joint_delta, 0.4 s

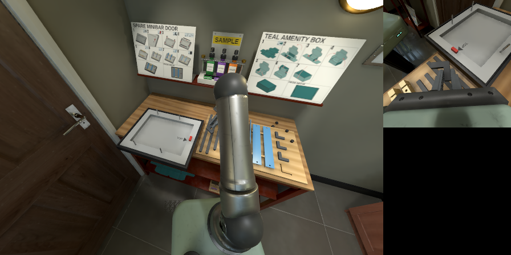R joints -6 45 -31 91 46 94 21, 515 -10 130, -34 63 -70, 88 48 0, 16. Torso joints 469. Base. Camera 10 146 697, 65 -4 -75, -6 -100 0

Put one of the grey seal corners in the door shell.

R435511532462636417685484 B500500500
